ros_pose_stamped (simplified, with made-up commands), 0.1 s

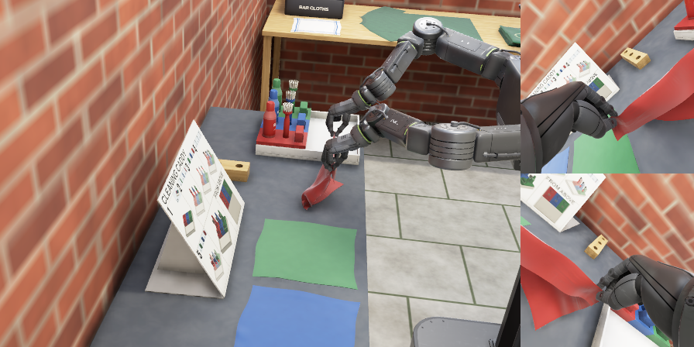R 590 -132 163, 14 0 -99, 99 -1 14, 0, tips 15 31 104, 22 43 105, 5 41 105, -8 36 47, -18 36 43. L 594 89 163, 14 0 -99, -99 0 -14, 0, tips 13 -32 103, 20 -42 105, 4 -39 104, -8 -36 47, -18 -35 43. Base. Camera 637 1603 996, 9 -86 -50, -99 -13 4
right_pose: {position: {x: 0.5902, y: -0.1325, z: 0.1626}, orientation: {x: 0.708, y: 0.703, z: 0.052, w: 0.050}}
right_gripper: {position: 0.0000}
right_thumb: {thumb_x: 0.0148, thumb_y: 0.0312, thumb_z: 0.1042}
right_index: {index_x: 0.0222, index_y: 0.0433, index_z: 0.1055}
right_middle: {middle_x: 0.0050, middle_y: 0.0410, middle_z: 0.1054}
right_ring: {ring_x: -0.0085, ring_y: 0.0363, ring_z: 0.0472}
right_little: {little_x: -0.0184, little_y: 0.0355, little_z: 0.0431}
left_pose: {position: {x: 0.5940, y: 0.0894, z: 0.1629}, orientation: {x: -0.705, y: 0.705, z: -0.051, w: 0.051}}
left_gripper: {position: 0.0000}
left_thumb: {thumb_x: 0.0133, thumb_y: -0.0324, thumb_z: 0.1027}
left_index: {index_x: 0.0200, index_y: -0.0423, index_z: 0.1055}
left_middle: {middle_x: 0.0042, middle_y: -0.0392, middle_z: 0.1035}
left_ring: {ring_x: -0.0085, ring_y: -0.0363, ring_z: 0.0468}
left_little: {little_x: -0.0183, little_y: -0.0349, little_z: 0.0427}
base: {forward: 0.0000, left: 0.0000, turn_left: 0.000}

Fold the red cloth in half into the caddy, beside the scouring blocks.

right_pose: {position: {x: 0.5786, y: -0.1270, z: 0.1994}, orientation: {x: 0.705, y: 0.703, z: 0.064, w: 0.064}}
right_thumb: {thumb_x: 0.0164, thumb_y: 0.0592, thumb_z: 0.0897}
right_index: {index_x: 0.0164, index_y: 0.0289, index_z: 0.0984}
right_middle: {middle_x: 0.0033, middle_y: 0.0273, middle_z: 0.0967}
right_ring: {ring_x: -0.0090, ring_y: 0.0358, ring_z: 0.0467}
right_little: {little_x: -0.0181, little_y: 0.0355, little_z: 0.0431}
left_pose: {position: {x: 0.5801, y: 0.0952, z: 0.1990}, orientation: {x: -0.705, y: 0.703, z: -0.061, w: 0.065}}
left_thumb: {thumb_x: 0.0163, thumb_y: -0.0556, thumb_z: 0.0914}
left_index: {index_x: 0.0154, index_y: -0.0269, index_z: 0.0976}
left_middle: {middle_x: 0.0042, middle_y: -0.0284, middle_z: 0.0967}
left_ring: {ring_x: -0.0089, ring_y: -0.0357, ring_z: 0.0472}
left_little: {little_x: -0.0178, little_y: -0.0342, little_z: 0.0434}
base: {forward: 0.0000, left: 0.0002, turn_left: 0.000}
